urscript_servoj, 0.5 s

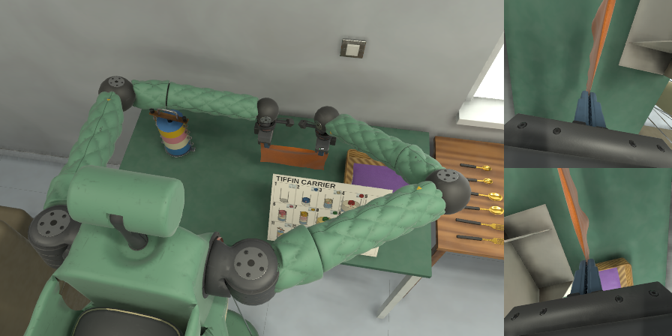R joints 91 59 -113 107 -97 67 -40, 718 -365 217, 1 1 -100, 100 -1 1, 2. L joints 82 12 -101 92 81 -77 -8, 717 -157 219, 0 0 -100, -100 0 0, 2. Torso joints 885. Base. Camera -232 -358 1672, 49 14 -86, 20 -98 -5
servoj([1.5799, 1.0340, -1.9776, 1.8715, -1.6991, 1.1756, -0.6950]) # right
rq_move(250) # right
servoj([1.4244, 0.2133, -1.7682, 1.6093, 1.4070, -1.3485, -0.1460]) # left
rq_move(250) # left
set_torso([0.885])
set_base([0.000, 0.000, 0.0000])

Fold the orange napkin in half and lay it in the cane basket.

servoj([1.5808, 1.0333, -1.9776, 1.8732, -1.7000, 1.1767, -0.6926]) # right
rq_move(244) # right
servoj([1.4244, 0.2166, -1.7686, 1.6126, 1.4062, -1.3482, -0.1456]) # left
rq_move(244) # left
set_base([0.007, -0.087, 0.0004])
